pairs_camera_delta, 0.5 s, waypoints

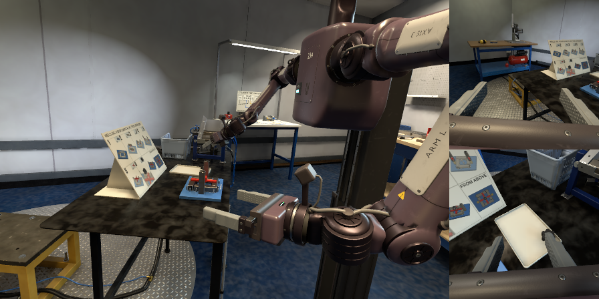R -79 -22 1306, -67 42 62, 62 -14 77, 62. L 7 105 486, -84 -11 52, 53 -12 84, 110. Base. Camera 462, 7 -97 -23

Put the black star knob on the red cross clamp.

R: position x=-13 y=+83 z=+111 rotation rx=-0.7 ry=+4.6 rz=+0.5 | L: position x=+0 y=+0 z=+0 | base forward=+0 left=+0 turn_left=+0.0
